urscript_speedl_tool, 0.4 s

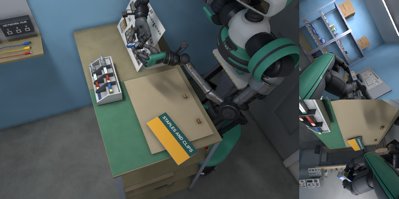R -55 763 837, -35 -14 -92, 44 85 -30, 15, tips 15 32 124, 24 61 126, 6 62 125, -10 40 66, -21 38 60. L -37 758 811, -82 -24 52, 53 4 85, 13, tips 15 -27 124, 15 -66 125, 7 -45 63, -10 -42 56, -22 -42 51. Base. Camera 1926, 2 82 57, 100 -3 0

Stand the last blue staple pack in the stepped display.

speedl(in_tool([0.000, 0.000, 0.000, 0.00, 0.00, 0.00]), a=5) # right
rq_move(255) # right
set_thumb([0.000, 0.001, 0.000]) # right
set_index([-0.002, -0.006, 0.000]) # right
set_middle([0.000, -0.004, -0.001]) # right
set_ring([0.000, 0.000, 0.000]) # right
set_little([0.000, 0.000, 0.000]) # right
speedl(in_tool([0.000, 0.000, 0.000, 0.00, 0.00, 0.00]), a=5) # left
rq_move(255) # left
set_thumb([0.000, 0.000, 0.000]) # left
set_index([0.000, 0.000, 0.000]) # left
set_middle([0.000, 0.000, 0.000]) # left
set_ring([0.000, 0.000, 0.000]) # left
set_little([0.000, 0.000, 0.000]) # left
set_base([0.000, 0.000, 0.000])
